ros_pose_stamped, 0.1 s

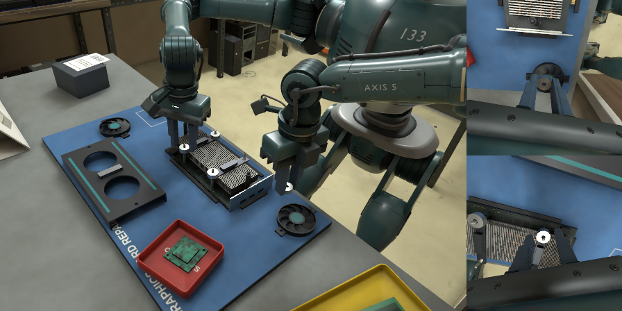R 459 -220 74, -1 0 -100, 40 -91 0, 34. L 412 32 97, -1 1 -100, -97 23 1, 21. Base. Camera 833 283 544, -57 -53 -63, -71 70 5
right_pose: {position: {x: 0.4593, y: -0.2201, z: 0.0740}, orientation: {x: 0.978, y: 0.206, z: -0.003, w: 0.001}}
right_gripper: {position: 0.0342}
left_pose: {position: {x: 0.4124, y: 0.0317, z: 0.0966}, orientation: {x: -0.622, y: 0.783, z: 0.005, w: 0.001}}
left_gripper: {position: 0.0213}
base: {forward: 0.0000, left: 0.0000, turn_left: 0.000}

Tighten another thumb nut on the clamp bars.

right_pose: {position: {x: 0.4593, y: -0.2201, z: 0.0738}, orientation: {x: 0.890, y: 0.456, z: -0.003, w: 0.002}}
left_pose: {position: {x: 0.4122, y: 0.0317, z: 0.0968}, orientation: {x: -0.622, y: 0.783, z: 0.006, w: 0.001}}
left_gripper: {position: 0.0000}
